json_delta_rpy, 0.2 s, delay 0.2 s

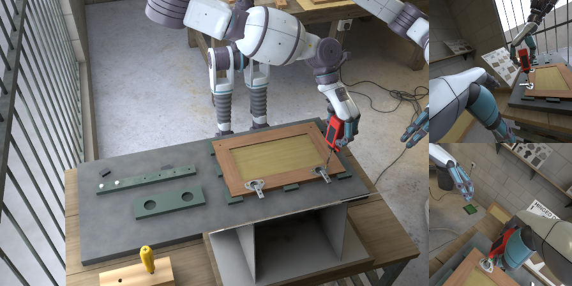R 673 68 221, 1 1 -100, 98 17 1, 36, tips 21 29 153, 30 85 154, 6 87 154. L 711 318 191, -4 -42 -91, -55 76 -33, 119, tips 21 14 152, 30 -130 154, 6 -130 154. Base. Camera 1407 -521 1078, -67 18 -72, 26 96 0

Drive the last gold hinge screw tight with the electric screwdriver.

{"right": {"position": {"x": -0.1, "y": -0.2, "z": -1.1}, "grip": 0.18}}
